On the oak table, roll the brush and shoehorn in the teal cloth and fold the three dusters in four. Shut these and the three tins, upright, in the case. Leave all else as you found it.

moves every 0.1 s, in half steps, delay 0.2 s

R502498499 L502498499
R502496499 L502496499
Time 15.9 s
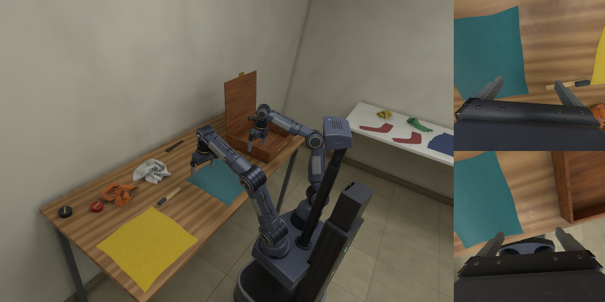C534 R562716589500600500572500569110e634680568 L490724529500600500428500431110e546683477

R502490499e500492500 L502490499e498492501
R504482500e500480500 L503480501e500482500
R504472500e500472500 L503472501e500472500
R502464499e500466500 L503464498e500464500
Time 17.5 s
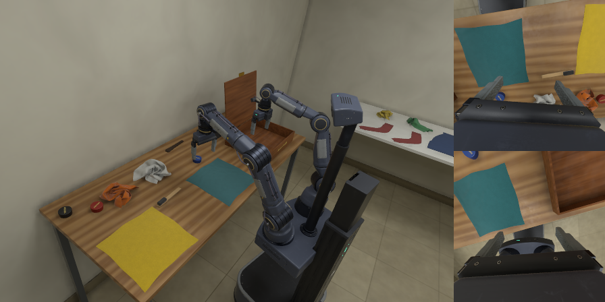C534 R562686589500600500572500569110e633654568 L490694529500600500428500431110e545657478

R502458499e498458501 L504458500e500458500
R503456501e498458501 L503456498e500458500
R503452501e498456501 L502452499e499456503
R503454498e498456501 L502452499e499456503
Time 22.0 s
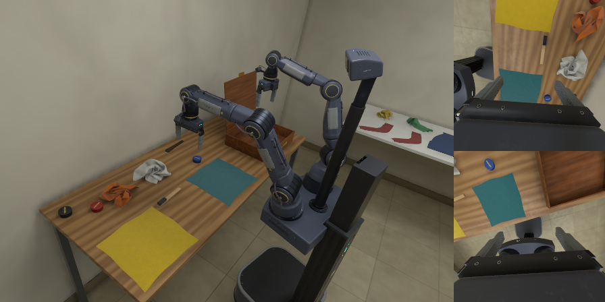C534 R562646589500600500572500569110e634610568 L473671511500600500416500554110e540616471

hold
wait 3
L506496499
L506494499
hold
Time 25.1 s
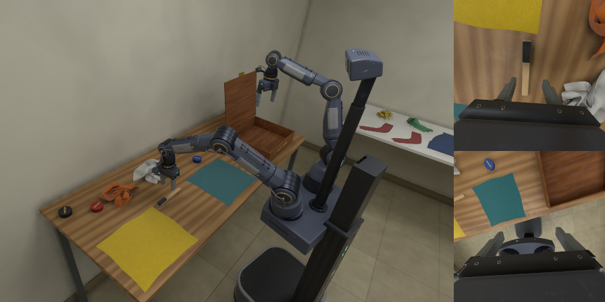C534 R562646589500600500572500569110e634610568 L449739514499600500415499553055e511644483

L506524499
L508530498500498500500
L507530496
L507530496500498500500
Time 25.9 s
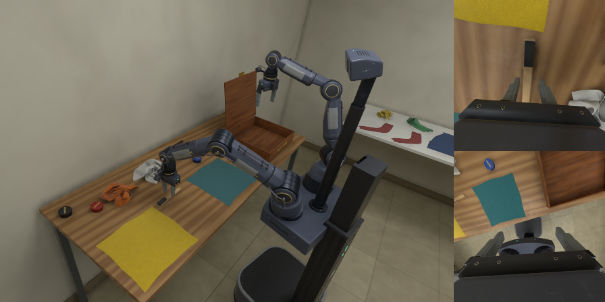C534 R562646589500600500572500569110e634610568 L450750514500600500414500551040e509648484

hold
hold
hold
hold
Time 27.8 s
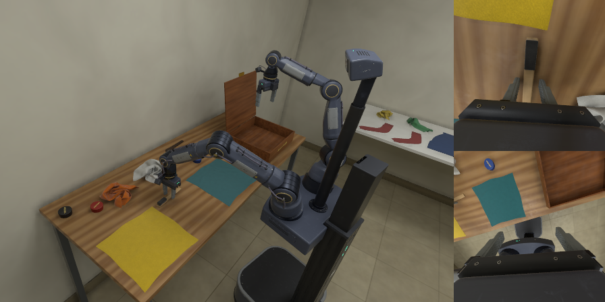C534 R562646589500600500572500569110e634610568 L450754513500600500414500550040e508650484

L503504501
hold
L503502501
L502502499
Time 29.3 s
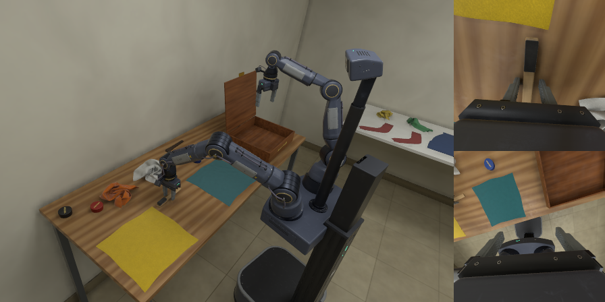C534 R562646589500600500572500569110e634610568 L450756513500600500414500550040e507652484

L504496500500500500496
L505494497
L505494497
L503496498500500500496
hold
L503498501500500500496
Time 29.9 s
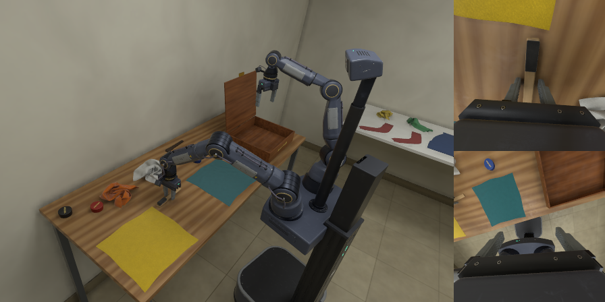C534 R562646589500600500572500569110e634610568 L451756513500600500414500550032e507651484

hold
L503498501500500500496
hold
L502498499500500500496
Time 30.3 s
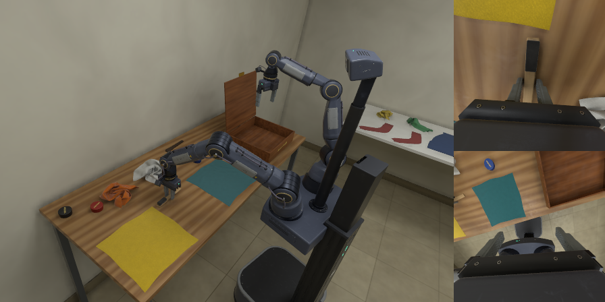C534 R562646589500600500572500569110e634610568 L451756513500600500414500550024e507651484

hold
L502498499501500502496
hold
L503498501500500500496
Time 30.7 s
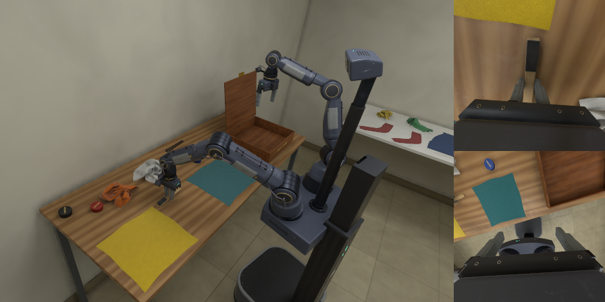C534 R562646589500600500572500569110e634610568 L451756513500600500414500550022e507651484

hold
hold
L504456500
L507412500501502502500
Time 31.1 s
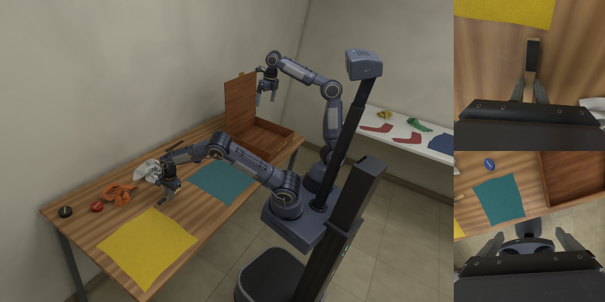C534 R562646589500600500572500569110e634610568 L450756513500600500414500550021e507651484

L514390504501504502500
L522398506500508500500
L531400510499510498500
L537408511499510498500
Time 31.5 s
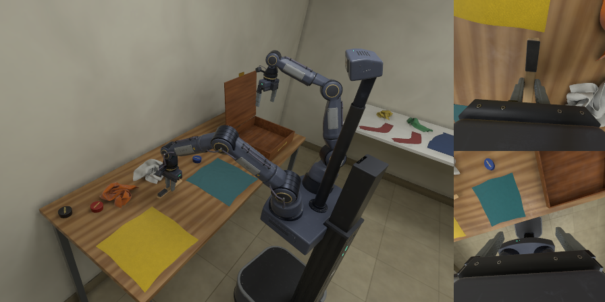C534 R562646589500600500572500569110e634610568 L452739514499600501415499552021e512643482

L526440508
hold
L502500499
L502500499
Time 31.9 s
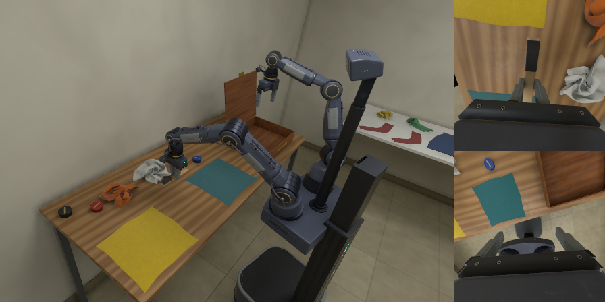C534 R562646589500600500572500569110e634610568 L458723515500600500418500557021e520633479

hold
hold
R504494500 L502494499
R504482500e498484501 L502482499e499484503
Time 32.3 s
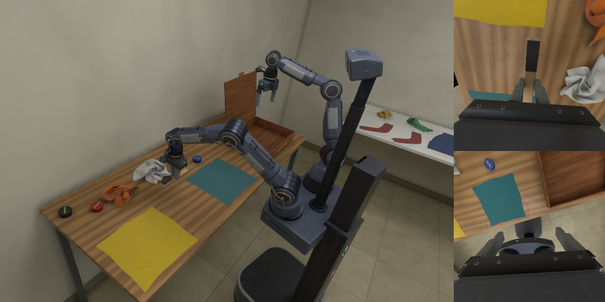C534 R562646589500600500572500569110e634610568 L458724515500600500418500557021e520633479

R504470500e498468501 L503468501e499468503
R504468500e498464501 L503464501e498466501
R504478500e498478501 L504476500e498478501
hold
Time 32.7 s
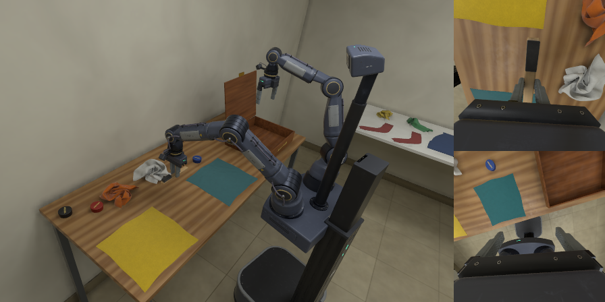C534 R562641589500600500572500569110e634607568 L457719515500600500418500557021e520629480

hold
R503498501
hold
hold
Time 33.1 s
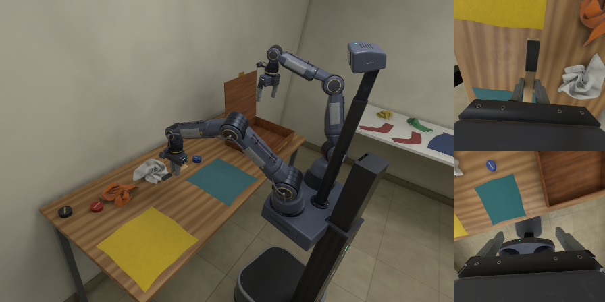C534 R562640589500600500572500569110e634604568 L458718515500600500418500557021e520626480

B502501503
B508506511
B517514525
B527522539
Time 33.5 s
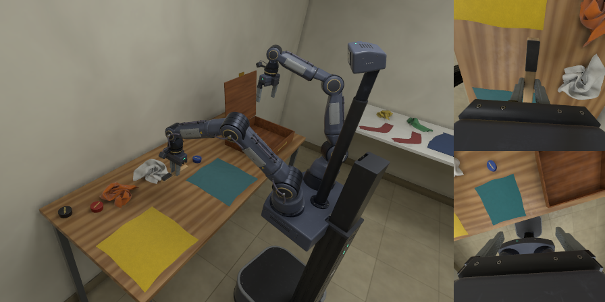C534 R560639589500600500571500570110e632604569 L457717513500600500417500556021e519626479

B535529551
B541535560
B546540568
B548542572
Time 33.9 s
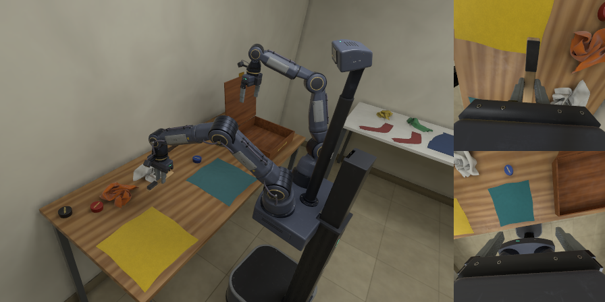C534 R535640582500600500562500578110e613604570 L441717494500600500411500545021e509627470

B548543574
B548543574
B546541570
B543537563
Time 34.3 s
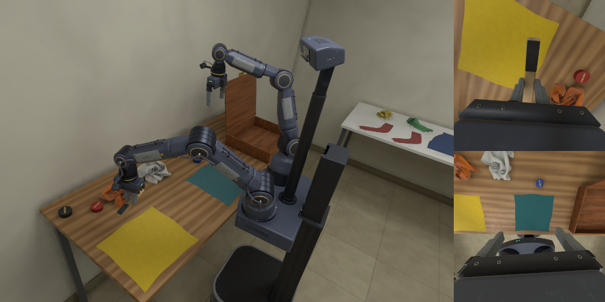C534 R492640561500600500544500590110e573604566 L419718456500600500403500526021e492626446

B535529551
B527522540
B518515527
B509507513
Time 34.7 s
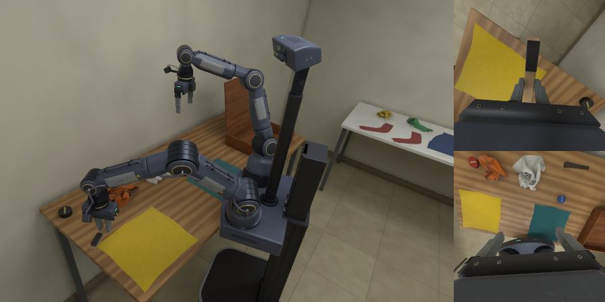C534 R461640537501600500528500596110e538604556 L408718421500600501400500508021e481626423

L502498503498500501500
hold
hold
hold
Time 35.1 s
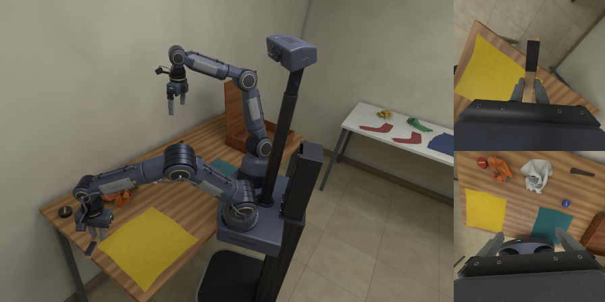C534 R457639532500600500525500597110e529604552 L407717414500600500400500505021e479626416

hold
hold
hold
R502506515500508500460
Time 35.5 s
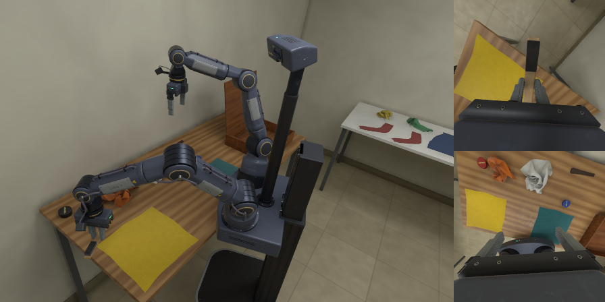C534 R456640532500600500525500597110e529604552 L406718414500600500400500505021e478626417

R501516530500518500460
R498526545500528500460
R497532555500536500500
R496536560500538500500
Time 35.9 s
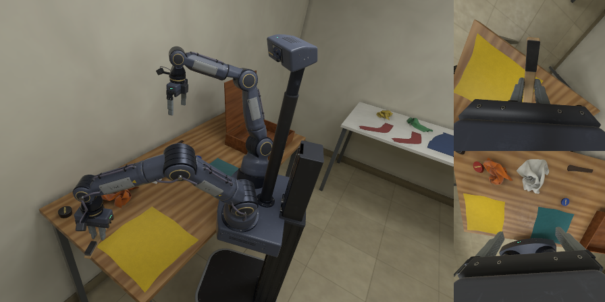C534 R456643537500600500536500593110e530604554 L406718414500600500400500505021e478626417

R496540560500538500460
R496544560501536502467
R494546561501538502500
R495546563498538501500
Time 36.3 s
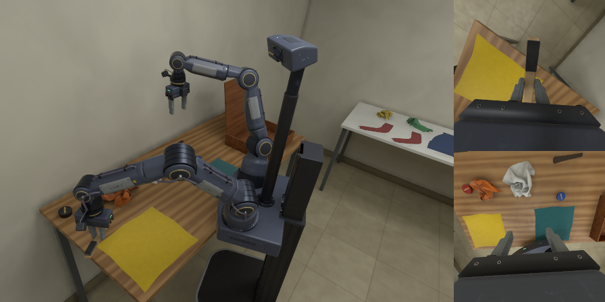C534 R454652550501600500560499580068e532604558 L406718414500600500400500505021e478626417

R494548561498538501500
R494552561500538500500
R493554560502536499500
R491556561501536502500
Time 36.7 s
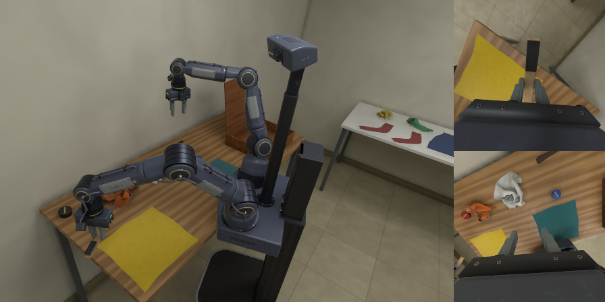C534 R453661561500600499579500562050e532604560 L407718414500600500400500505021e478626417

R490558562501538502500
R491558563500538500500
R490560562500538500500
R490562562501538502500
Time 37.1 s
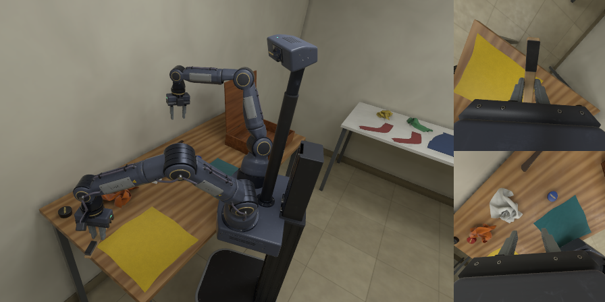C534 R450673574500600500592500538050e529606562 L407718414500600500400500505021e478626417

R490564562501538502500
R490562562501536502500
R488564563500536500500
R488566563500534500500
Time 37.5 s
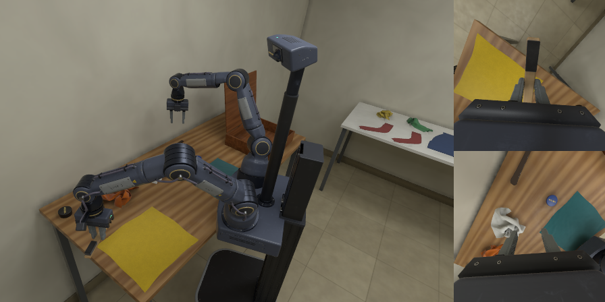C534 R448687587500600500599500511050e522609564 L407718414500600500400500505021e478626417

R488568563501532502500
R488572563501528502500
R486576564501526502500
R483582563498526501500
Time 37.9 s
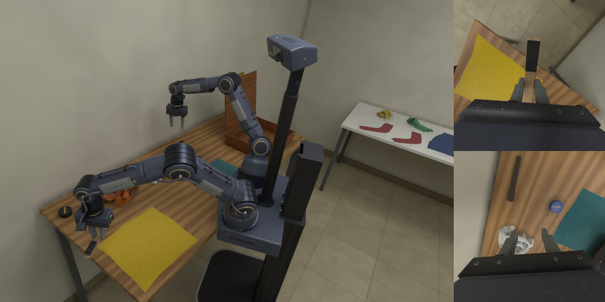C534 R445702601500600500599500486050e513616568 L406718414500600500400500505021e478626417

R483584563498524501500
R483586563501524502500
R483590566501524502500
R484584560501522502500
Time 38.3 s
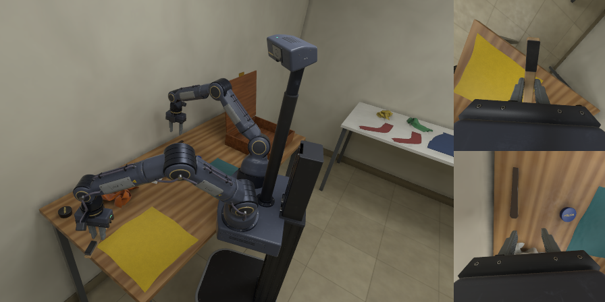C534 R441720614500600499595499468050e503627575 L406718414500600500400500505021e478626417

R485576553501520502500
R488558539501516502500
R491544528500512500500
R496520514
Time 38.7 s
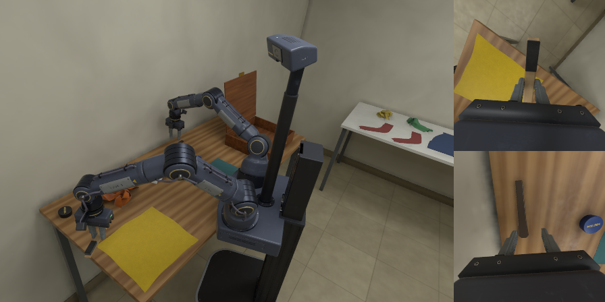C534 R437737626500600500588500453050e495643582 L407718414500600500400500505021e478626417

R500506504501502502500
hold
hold
hold
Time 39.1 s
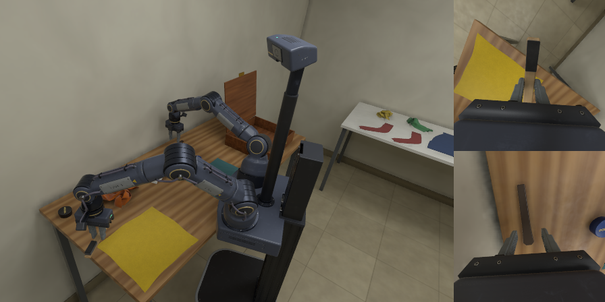C534 R436741629500600500586500449050e492649585 L407718414500600500400500505021e478626417

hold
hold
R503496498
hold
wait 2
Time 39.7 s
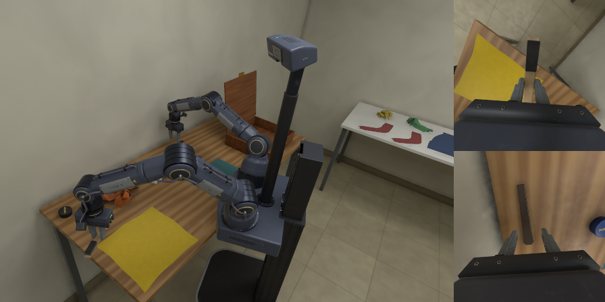C534 R437741629500600500586500449050e493649585 L407718414500600500400500505021e478626417

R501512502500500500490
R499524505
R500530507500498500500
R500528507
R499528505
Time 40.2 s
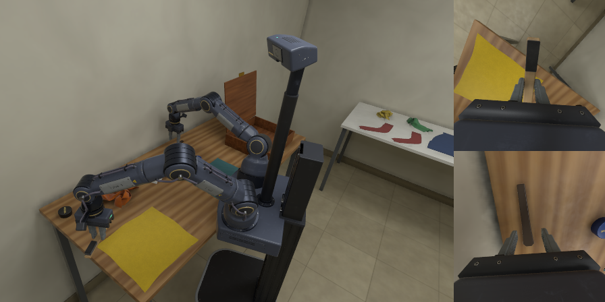C534 R436745630500600500586500450050e492652586 L407718414500600500400500505021e478626417

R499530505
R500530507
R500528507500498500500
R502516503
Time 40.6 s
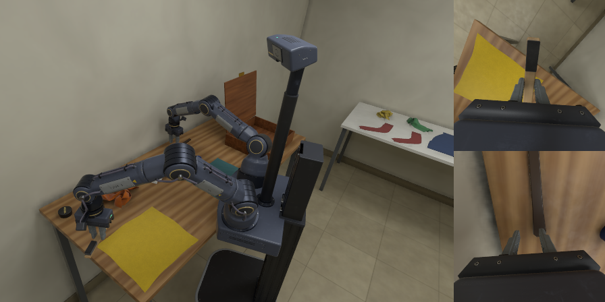C534 R436751631500600500587500450040e490657587 L407718414500600500400500505021e478626417

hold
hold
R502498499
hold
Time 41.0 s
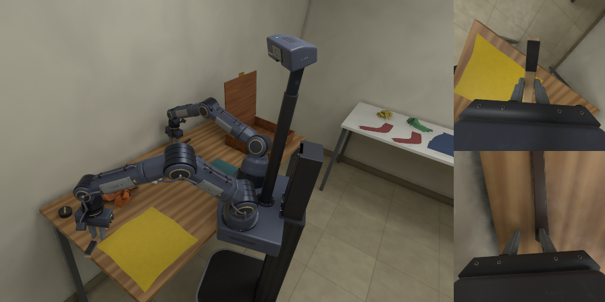C534 R435754632500600500587500451040e490659588 L407718414500600500400500505021e478626417

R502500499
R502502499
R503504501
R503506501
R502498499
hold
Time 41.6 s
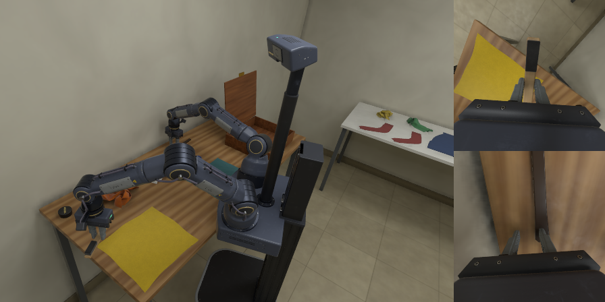C534 R435754632500600500587500451040e490660588 L407718414500600500400500505021e478626417

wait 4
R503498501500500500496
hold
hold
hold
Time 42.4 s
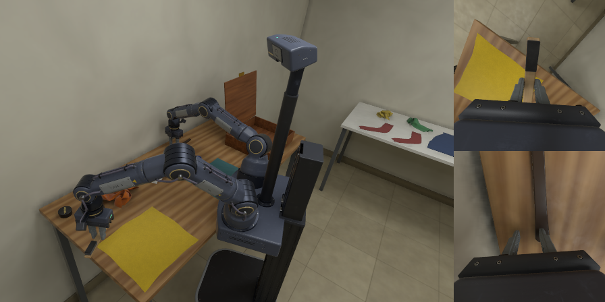C534 R435754632500600500587500451040e490660588 L407718414500600500400500505021e478626417

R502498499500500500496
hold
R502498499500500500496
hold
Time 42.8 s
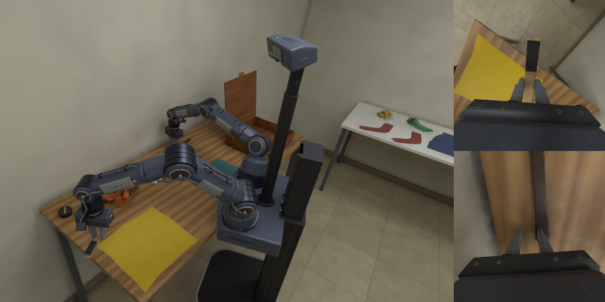C534 R435754632500600500587500451032e490660588 L407718414500600500400500505021e478626417

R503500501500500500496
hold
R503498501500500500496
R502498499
